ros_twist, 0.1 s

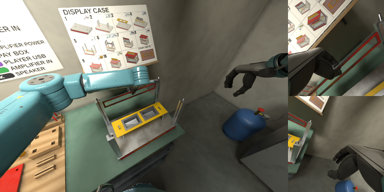R 439 -361 370, 0 0 -100, 100 0 0, 36, tips 15 21 124, 21 72 125, 4 72 126. L 562 69 244, 10 9 -99, -87 -48 -13, 0, tips 15 -38 124, 21 -52 125, 4 -53 125. Base. Head 0 45. Camera 120 0 646, 71 0 -70, 0 -100 0

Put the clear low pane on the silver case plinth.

right_twist: {linear: {x: 0.000, y: 0.000, z: 0.000}, angular: {x: 0.00, y: 0.00, z: 0.00}}
right_gripper: {position: 0.036}
right_thumb: {thumb_x: 0.000, thumb_y: 0.000, thumb_z: 0.000}
right_index: {index_x: 0.000, index_y: 0.000, index_z: 0.000}
right_middle: {middle_x: 0.000, middle_y: 0.000, middle_z: 0.000}
left_twist: {linear: {x: 0.004, y: -0.005, z: -0.156}, angular: {x: 0.00, y: 0.00, z: 0.00}}
left_gripper: {position: 0.000}
left_thumb: {thumb_x: 0.000, thumb_y: 0.000, thumb_z: 0.000}
left_index: {index_x: 0.000, index_y: 0.000, index_z: 0.000}
left_middle: {middle_x: 0.000, middle_y: 0.000, middle_z: 0.000}
cmd_vel: {linear: {x: 0.000, y: 0.000}, angular: {z: 0.00}}
head: {pan: 0.00, tilt: 0.00}
